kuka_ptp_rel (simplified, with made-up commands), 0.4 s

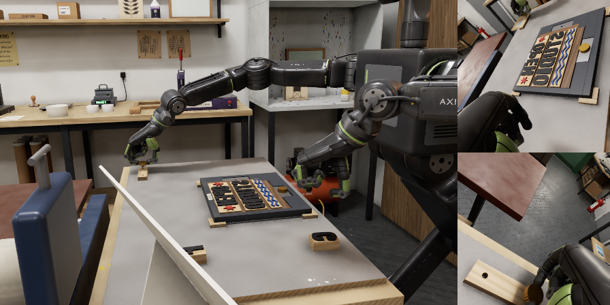R joints 93 30 -116 47 89 -40 31, 712 -303 33, 1 0 -100, 100 -10 1, 10, tips 18 29 107, 18 64 108, 6 44 66, -10 41 58, -21 40 53. L joints 120 84 -121 134 88 -50 5, 358 240 106, 0 0 -100, -71 71 0, 21, tips 16 -22 107, 17 -71 108, 6 -44 74, -10 -40 66, -21 -39 59. Torso joints 382. Base. Camera 657 906 386, -17 -95 -26, -98 18 -2

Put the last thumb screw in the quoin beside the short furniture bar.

R: PTP_REL {A1 2.96, A2 2.99, A3 3.32, A4 3.84, A5 2.21, A6 -2.84, A7 -7.30}
R: GRIP(0.0)
R: SET_middle({middle_x 0.0, middle_y 0.5, middle_z -1.0})
R: SET_ring({ring_x 0.1, ring_y 1.4, ring_z -2.5})
R: SET_little({little_x -0.5, little_y 1.3, little_z -2.2})
L: GRIP(21.3)
